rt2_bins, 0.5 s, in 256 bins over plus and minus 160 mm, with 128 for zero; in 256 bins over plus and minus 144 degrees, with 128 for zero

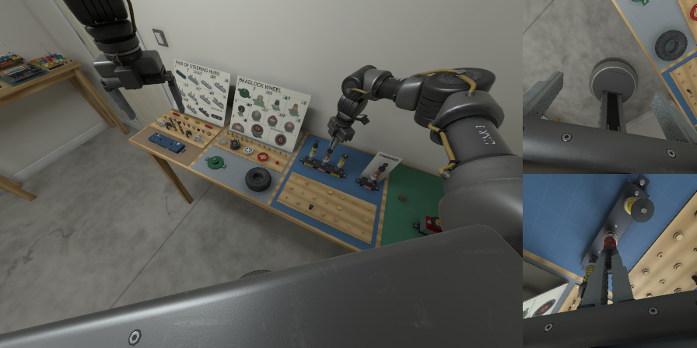R 605 -440 159, 0 -1 -100, -99 -11 0, 7. L 549 169 460, 0 0 -100, 0 -100 0, 110. Base. Camera 120 -14 723, 57 -11 -81, -20 -98 0

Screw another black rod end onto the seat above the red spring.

0 128 128 128 128 128 78 240 128 128 128 128 128 128 0 128 128 128
